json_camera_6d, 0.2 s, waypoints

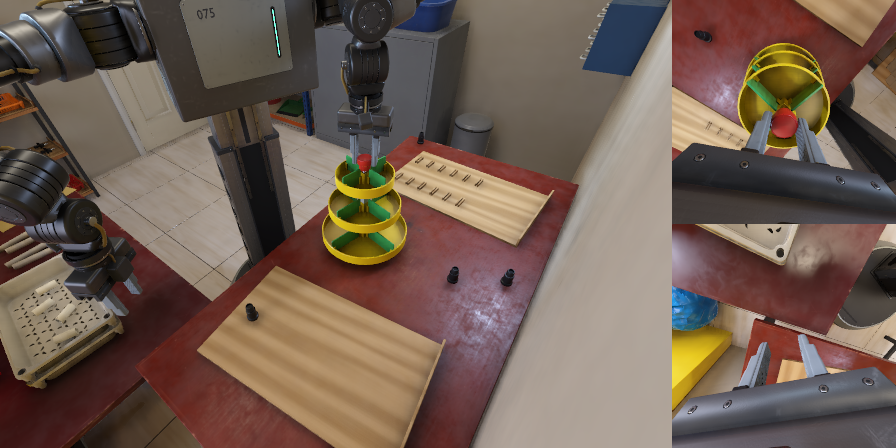R -412 149 664, 5 74 67, 11 -68 73, 40. L 67 -150 772, 5 74 68, -95 -17 25, 34. Base. Camera 679, -5 -73 -68
{"right": {"position": [-0.412, 0.149, 0.664], "rotation": [-0.993, -0.035, 0.114, 0.108, -0.675, 0.730], "gripper": 0.040}, "left": {"position": [0.067, -0.150, 0.772], "rotation": [-0.297, 0.656, -0.694, -0.954, -0.169, 0.249], "gripper": 0.034}, "base": [0.000, 0.000, 0.000]}

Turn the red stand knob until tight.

{"right": {"position": [-0.411, 0.149, 0.664], "rotation": [-0.993, -0.035, 0.114, 0.108, -0.674, 0.731], "gripper": 0.040}, "left": {"position": [0.067, -0.150, 0.772], "rotation": [-0.599, 0.562, -0.570, -0.800, -0.379, 0.466], "gripper": 0.024}, "base": [0.000, 0.000, 0.000]}
